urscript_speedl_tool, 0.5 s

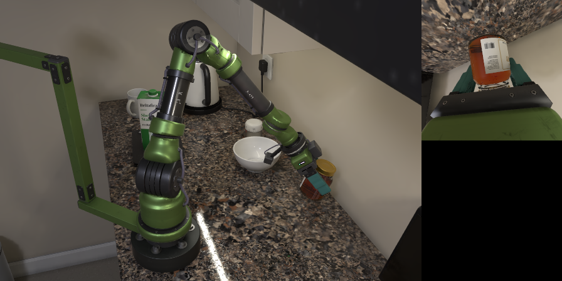R 295 679 907, 62 78 -8, 13 0 99, 70. Camera 763, -1 52 86, 100 1 0

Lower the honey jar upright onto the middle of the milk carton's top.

speedl(in_tool([0.001, 0.001, -0.011, 0.00, 0.00, 0.00]), a=5)
rq_move(122)
